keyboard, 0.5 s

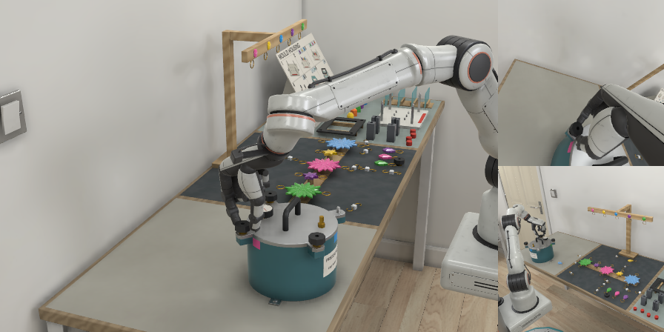R -28 627 1250, 0 100 0, -58 0 81, 11, tips 9 44 175, 22 89 178, 10 64 89, -14 61 79, -31 59 72. Base. Camera 790, -1 37 93, 100 3 0

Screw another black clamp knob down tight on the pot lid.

> z17 thumb 7 -14 1 index -1 16 0 middle 0 0 6 ring 1 -2 5 little 0 -2 4
